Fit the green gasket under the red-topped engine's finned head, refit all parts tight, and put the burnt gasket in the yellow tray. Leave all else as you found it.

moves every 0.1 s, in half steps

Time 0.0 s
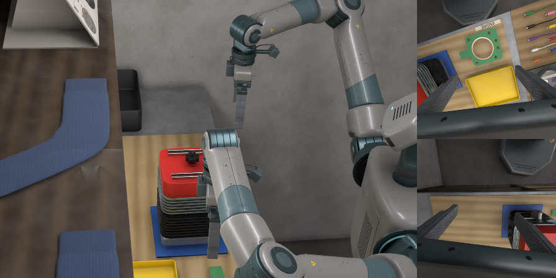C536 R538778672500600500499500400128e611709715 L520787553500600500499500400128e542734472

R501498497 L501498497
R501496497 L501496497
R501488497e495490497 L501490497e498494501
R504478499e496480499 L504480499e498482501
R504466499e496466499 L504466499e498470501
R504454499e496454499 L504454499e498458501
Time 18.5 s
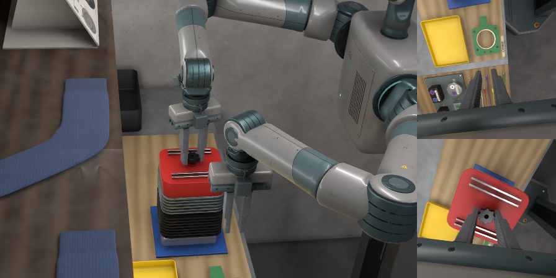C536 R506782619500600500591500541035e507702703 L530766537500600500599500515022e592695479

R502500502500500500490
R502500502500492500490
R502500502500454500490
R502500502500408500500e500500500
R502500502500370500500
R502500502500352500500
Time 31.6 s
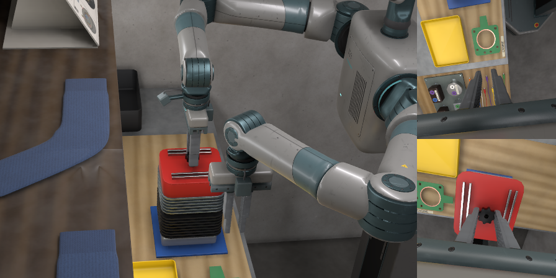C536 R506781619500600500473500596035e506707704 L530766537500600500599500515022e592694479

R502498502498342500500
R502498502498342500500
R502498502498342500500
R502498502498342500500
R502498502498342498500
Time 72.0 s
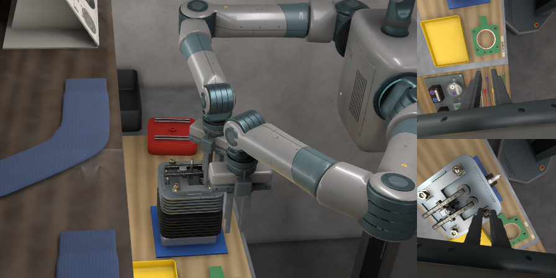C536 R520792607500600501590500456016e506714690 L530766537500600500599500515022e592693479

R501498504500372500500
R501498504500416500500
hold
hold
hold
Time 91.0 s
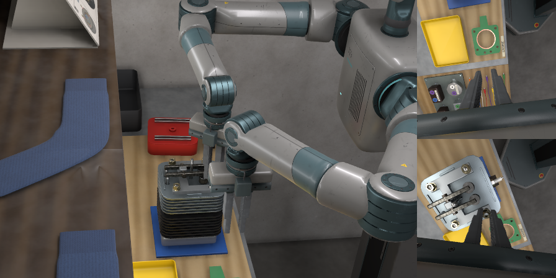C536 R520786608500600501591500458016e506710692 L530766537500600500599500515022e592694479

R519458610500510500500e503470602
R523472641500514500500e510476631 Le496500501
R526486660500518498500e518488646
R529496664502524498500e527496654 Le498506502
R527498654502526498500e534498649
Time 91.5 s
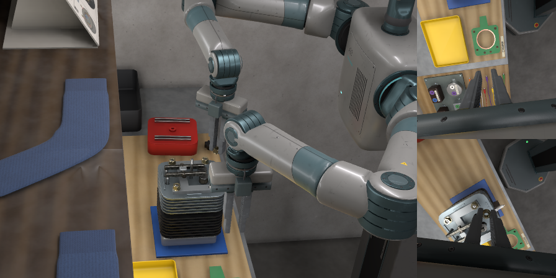C536 R523780633500600500586500450016e508706716 L530766537500600500599500515022e592693479

R525506637502528498500
R521520611502528498500
R519542590502530498500
R516576579502530498500
R514604577500530500500
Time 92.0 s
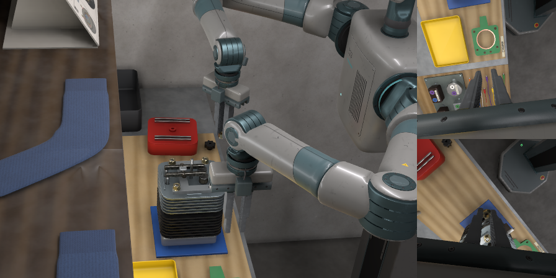C536 R527786655500600501575500434016e515709738 L530766537500600500599500515022e593694479

R514626577500528500500e537580573
R514638579500528500500
R515646573500526500500
R514650567500524500500
R511654548500518502500
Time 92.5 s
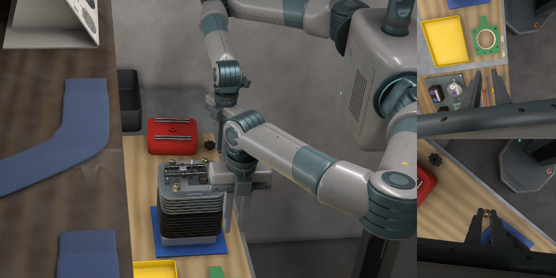C536 R529812669502600501562500421016e523726751 L530766537500600500599500515022e592693479

R507656531500514502500
R505644517e519582493
R505626509
R504594503500502502500
R504564503
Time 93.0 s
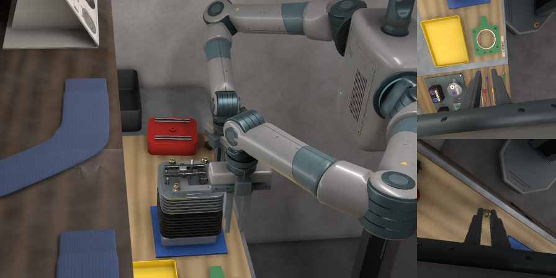C536 R530839673501600501557500418016e527742752 L530766537500600500599500515022e592693479

R502536502
R502516502
R502506500500500500500
R502500500
hold
hold
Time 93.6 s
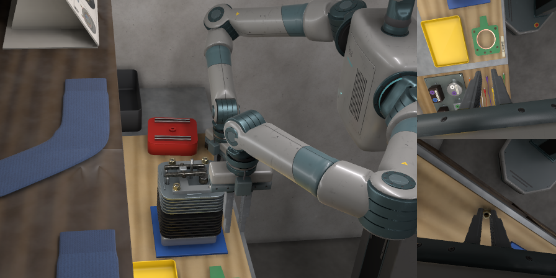C536 R530844673501600501556500417016e528744751 L530766537500600500599500515022e592693479

R502498500500500500511
hold
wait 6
R500500500
hold
hold
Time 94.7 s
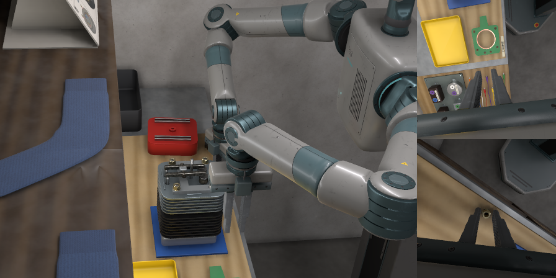C536 R530844673501600501556500417027e527744751 L530766537500600500599500515022e592693479

hold
R502478500
R502454500500502500500
R502428500500512500500
R502412500500528500500
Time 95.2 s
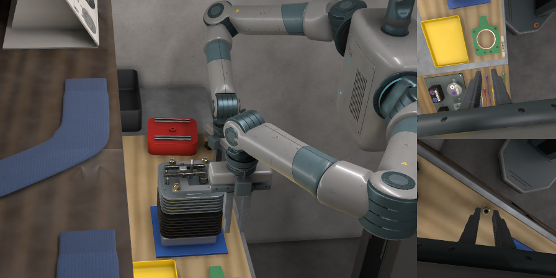C536 R530837673501600501554500416027e527742752 L530766537500600500599500515022e592693479

R500402500500556500500
R498398498500586500497
R493398493500614500500e498468512
R490402486500632500500e494472501
R481406477500642500500
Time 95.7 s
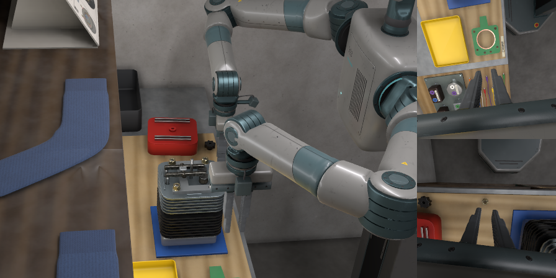C536 R529818671501600500493500400024e527735755 L530766537500600500599500515022e592693479

R475408468500646500500
R470412461500648500500
R466414458500650500500e473480465
R462416456500650500500e470476459
R460418455500650500500e469472455
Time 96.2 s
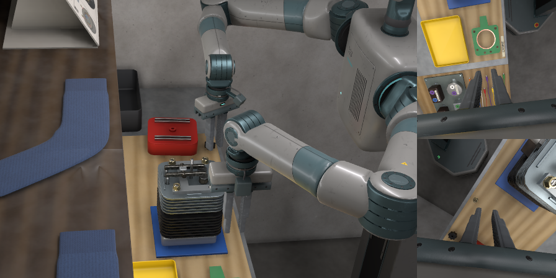C536 R522801664501600499413500451024e523731750 L530766537500600500599500515022e592693479

R461418453500650500500
R459422453500650500500
R457424449500650500500
R453430448500650500500
R450436444500648500500e468472434
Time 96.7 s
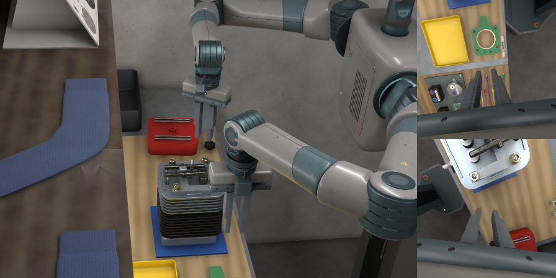C536 R513787654500600499412501547024e517727740 L530766537500600500599500515022e592693479

R447442439500648500500
R443450435500648500500
R442458432500648500500
R440468430500646500500
R438476430500636500500
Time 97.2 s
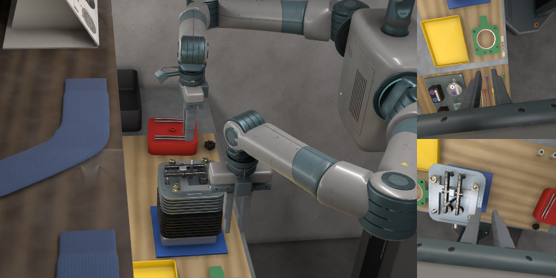C536 R502778641500600499490501600024e511723727 L530766537500600500599500515022e592693479

R440492432500614502500
R445508439500586502500
R462528458500554502500
R477538476
R493532493
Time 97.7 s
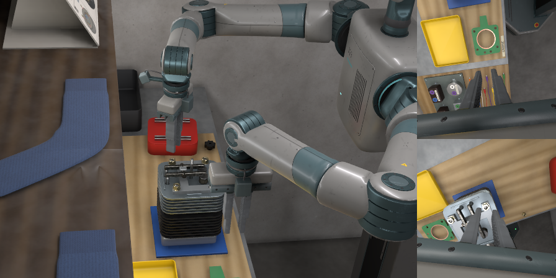C536 R493782631500600500538500593024e508724715 L530767537500600500599500515022e592693479

R498518500500504502500
hold
hold
hold
R502512500500498500500
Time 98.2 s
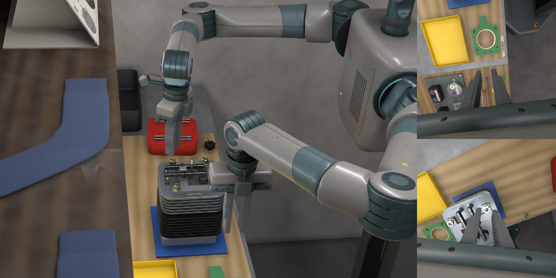C536 R493783630499600500538500592024e509725714 L530766537500600500599500515022e592693479

R504526501
R504540503
R504546503
R502540502
R502534502
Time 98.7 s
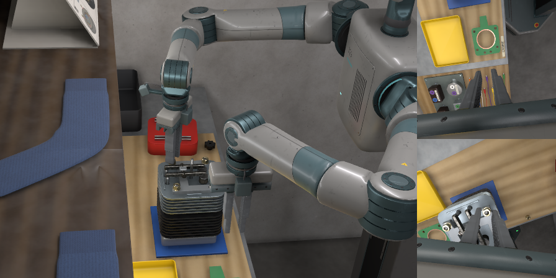C536 R493791630499600500538500593024e509729714 L530766537500600500599500515022e592693479

R502520502
R502510502500500500476
hold
hold
hold
R502500502498492500500
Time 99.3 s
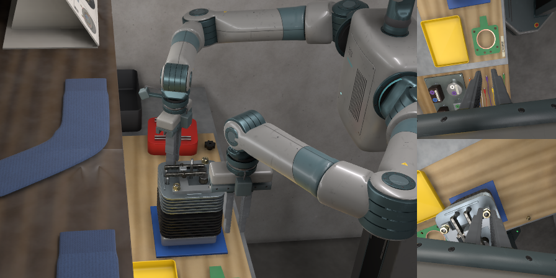C536 R493793630500600500538500593016e509731714 L530766537500600500599500515022e592693479

R502498502498452500500
R502498502498404500500
R502498502500366500500
R502498500500348500500
R502498500500342500500
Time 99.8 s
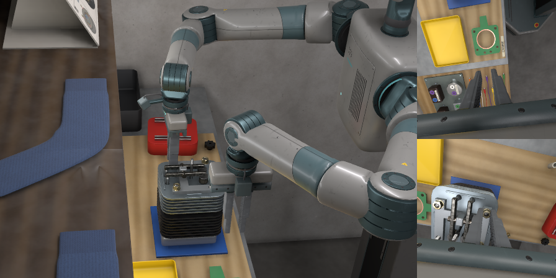C536 R493793630500600500470500595016e509729714 L530766537500600500599500515022e592693479

R502498500498338500500
R502498500498338500500
R502498500498338500500e496478497
R502498500498338500500
R502498500498338500500
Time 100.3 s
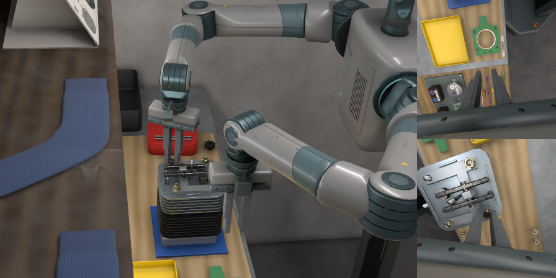C536 R493793630500600500402500519016e509725714 L530766537500600500599500515022e592693479

R502498500498338500500
R502498500498338500500
R502498500500336500500
R502498500500336500500 L502498502
R502498500500336500500
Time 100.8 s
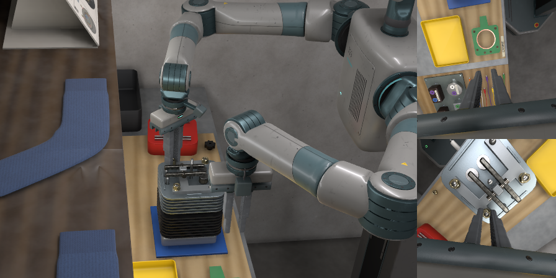C536 R493793630500600500437500422016e508722714 L530766537500600500599500515022e592693479

R502498500500338500500
R502498500500338500500
R502498500500338500500
R502498500500338500500
R502498502500338500500
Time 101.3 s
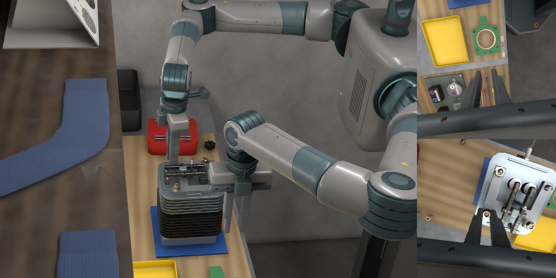C536 R493793630500600501539501408016e508720714 L530766537500600500599500515022e592693479

R502498502500338500500
R502498502500346500500
R502498502500384500500
hold
hold
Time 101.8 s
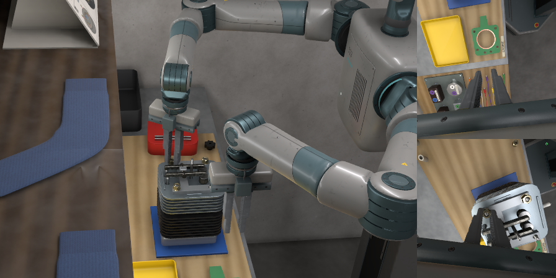C536 R493793630499600500594501465016e508719714 L530766537500600500599500515022e592693479

hold
hold
hold
R502498502500546500510e499500494
R502498502500592500509
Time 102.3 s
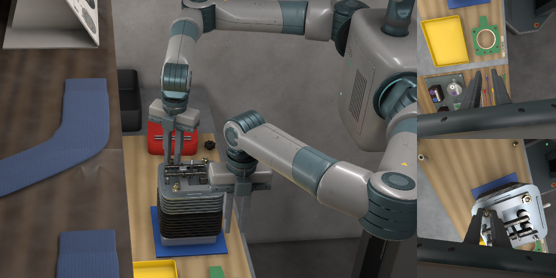C536 R493793630500600500591501458026e508719714 L530766537500600500599500515022e592693479

R502498502500632500500
R504500503500648500500
R504500503500652500500
R504500503500654500500
R502498502500656500500
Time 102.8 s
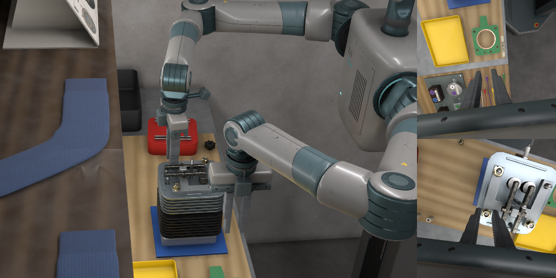C536 R493793630500600501517501401025e508720714 L530766537500600500599500515022e592693479

R502498502500656500500e500508498
R502498502500656500500
R502498502500656500500
R504498503500656500500
R504498503500656500500
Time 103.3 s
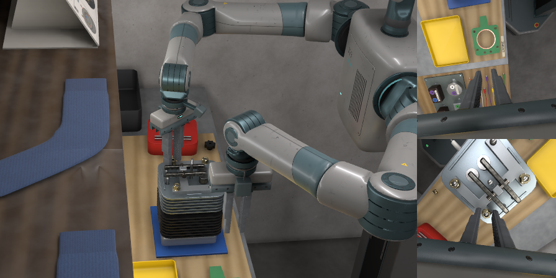C536 R493793630501600500423501436025e508722714 L530766537500600500599500515022e592693479

R502498502500656500500
R502498502500656500500
R502500502500656500500
R502500502500656500500
R502498502500654502500
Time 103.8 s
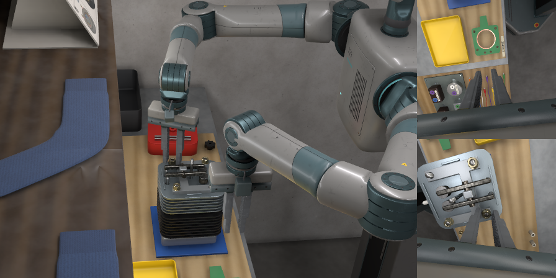C536 R493793630501600500406501534025e509725714 L530766537500600500599500515022e592693479

R502498502500654500500
R504498503502656500500
R502498502500656500500e501512494
R502498502502656500500
R502498502500656500500
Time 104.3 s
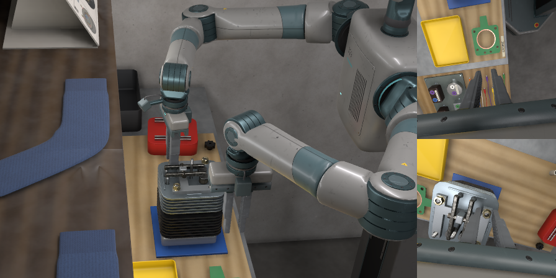C536 R493793630500600500481500598025e509728714 L530766537500600500599500515022e592693479

R504498503500656500500
R504498503500656500500
R501498504502652500500
R502498502502618500500
R502498502500570500475
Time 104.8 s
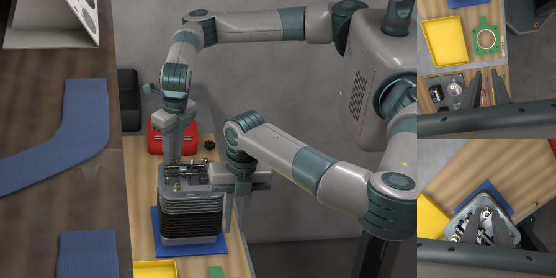C536 R493792630500600500569500572025e510731714 L530766537500600500599500515022e592693479

R502500502500496500500
R502500502498430500500
R502500502500380500500
R502500502498356500500
R502500502498348500500
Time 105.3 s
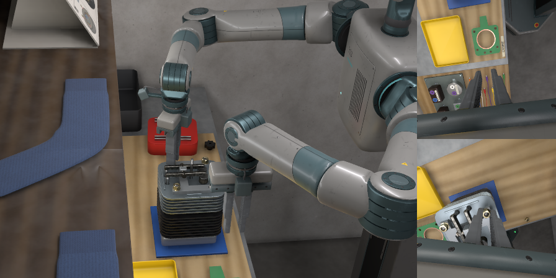C536 R493792630500600500524500597016e509730714 L530766537500600500599500515022e592693479

R502500502498346500500
R502500502498344500500
R502500500498344500500
R502500500498344500500e496478497
R502500500498344500500
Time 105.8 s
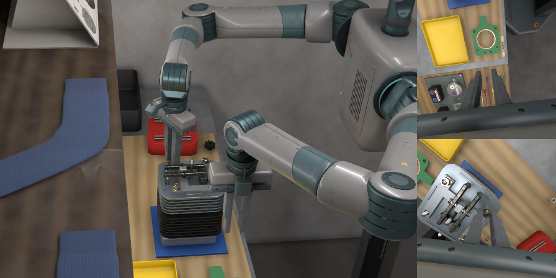C536 R493792630500600500428500570016e509727714 L530766537500600500599500515022e592693479

R502500500498344500500
R502500500498344500500
R502500500498344500500
R502500500498344500500
R502498500498342500500
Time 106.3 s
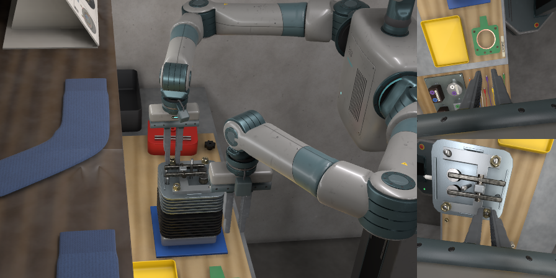C536 R493792631500600501404500474016e508723714 L530766537500600500599500515022e592693479

R502498500498342500500
R502498500498344500500
R502498500498344500500
R502498500500344500500
R502498500500344500500
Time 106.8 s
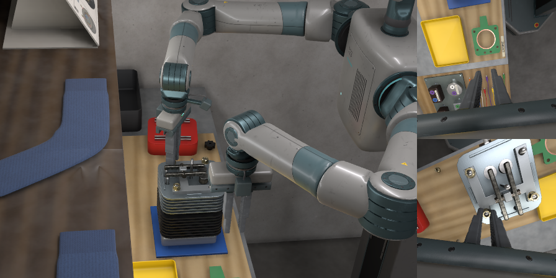C536 R493792630500600500474500403016e508721714 L530766537500600500599500515022e592693479

R502498500500344500500
R502498500500344500500
R502498500500344500500
R502498502500344500500
R502498502500344500500
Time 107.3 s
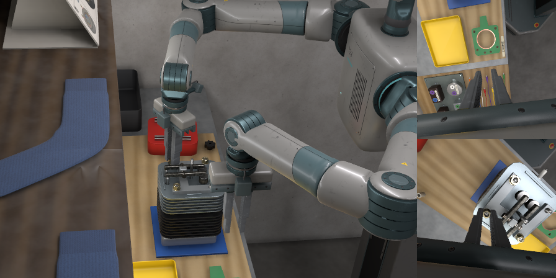C536 R493792630500600501570501429016e508719714 L530766537500600500599500515022e592693479

R502500502500372500500
R502500502500418500500
R502500502500460500500
hold
hold
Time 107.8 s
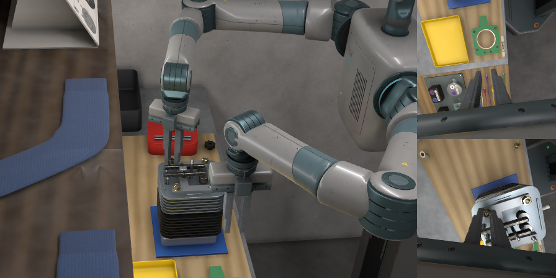C536 R493792630499600500595501468016e508719714 L530766537500600500599500515022e592693479

hold
R502500502500508500510
R502500502500546500509e499500494
R502498502500592500500
R504498503500628500500
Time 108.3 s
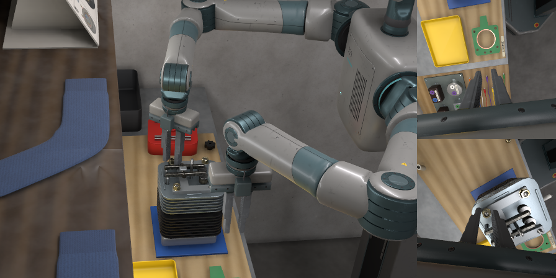C536 R493792630500600501583501444025e508719714 L530767537500600500599500515022e592693479

R504496503500646500500
R504498503500652500500
R502498502500654500500
R502500502500656500500
R502498502500656500500
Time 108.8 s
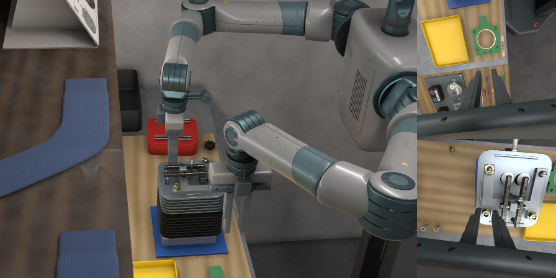C536 R493792630500600501497501400025e508720714 L530766537500600500599500515022e592693479

R504498503500656500500e500508498
R504498503500656500500
R502498502500656500500
R502498502500656500500
R502498502500656500500
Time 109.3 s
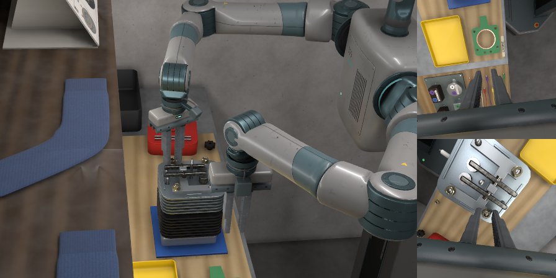C536 R493792630501600500412501452025e508722714 L530766537500600500599500515022e592693479

R502498502500656500500
R502500502500656500500
R502500502500656500500
R502498502500656502500
R504498503502654500500
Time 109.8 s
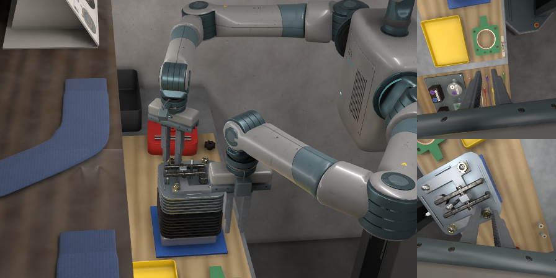C536 R493792630501600499410501543025e509725714 L530766537500600500599500515022e592693479

R504498503502654500500
R502498502500656500500
R502498502500656500500e502512500
R501498504500656500500
R501498504500656500500
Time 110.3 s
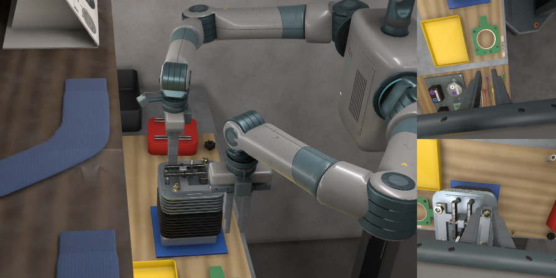C536 R493792630500600499501501600025e509728715 L530766537500600500599500515022e592693479

R502498502502656500500
R502500502502652500500
R502500502502618500500
R502498502500570500475
R502498502500496500500
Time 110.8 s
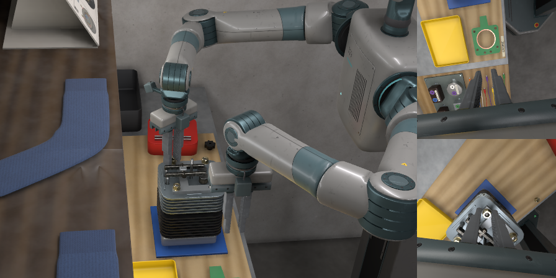C536 R493792630500600500572500569016e509731714 L530766537500600500599500515022e592693479

R504498503500430500500
R502498500500380500500
R502498500498356500500
R502498500498348500500
R502498500498346500500
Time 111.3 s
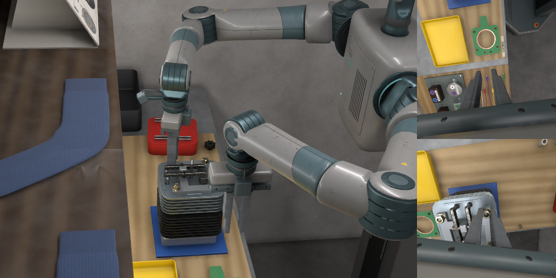C536 R493792630500600500502500600016e509729714 L530766537500600500599500515022e592693479

R502498500498344500500
R502498500498344500500
R502498500498344500500
R502498500498344500500
R502498500498344500500
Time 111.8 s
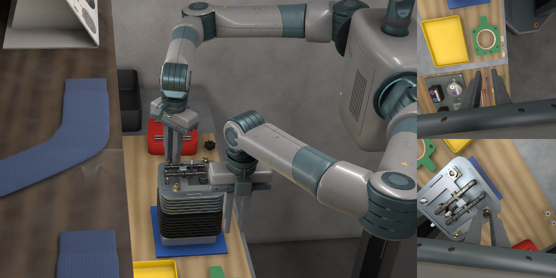C536 R493792630500600501421500561016e509726714 L530766537500600500599500515022e592693479

R502498500498344500500e498480502
R502498500498344500500
R502498502498344500500
R502498502498344500500
R502498502498344500500
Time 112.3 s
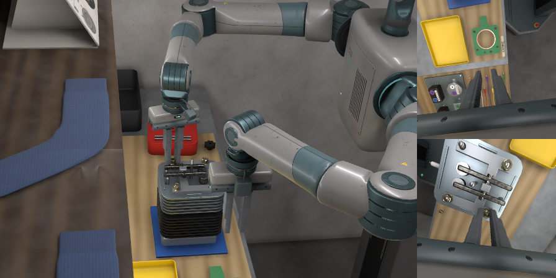C536 R493792630500600500412500453016e508722714 L530766537500600500599500515022e592693479

R502498502500344500500
R502498500500344500500
R502498500500344500500
R502498500500344500500
R502498502500344500500
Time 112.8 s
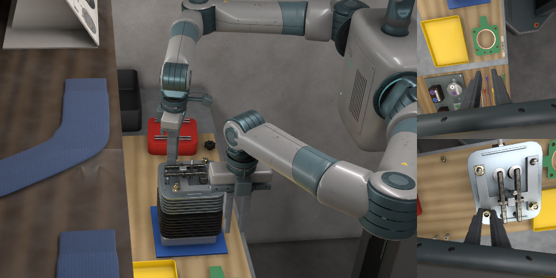C536 R493792630500600500495500400016e508720714 L530766537500600500599500515022e592693479

R502498502500344500500
R502498502500344500500
R502498502500344500500
R502498502500346500500
R502498500500374500500
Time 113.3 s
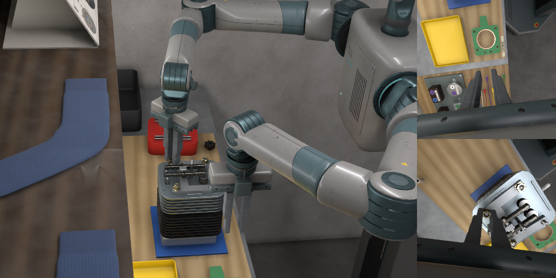C536 R493792630500600501583501445016e508719714 L530766537500600500599500515022e592693479

R502498500500418500500
hold
hold
hold
hold
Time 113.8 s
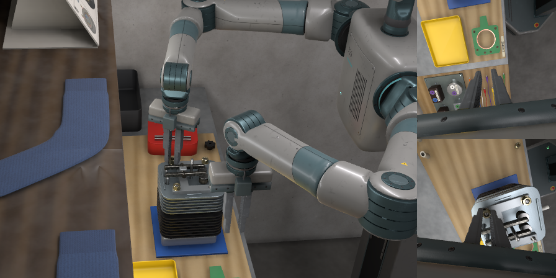C536 R493792630499600501595501468016e508718714 L530766537500600500599500515022e592693479

R502498502500508500510
R502498502500546500509
R502498502500592500500e500500500
R502498502500628500500
R502498502500646500500
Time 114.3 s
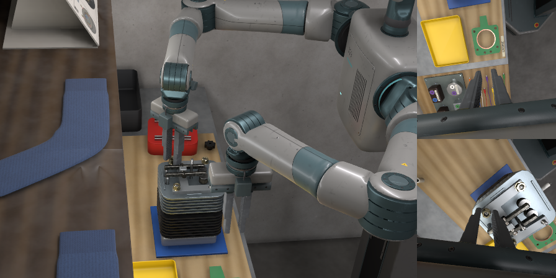C536 R493792630500600501571501430025e508718714 L530767537500600500599500515022e592693479

R502498502500652500500
R504498503500656500500
R504498503500656500500
R504498503500656500500
R501500504500656500500
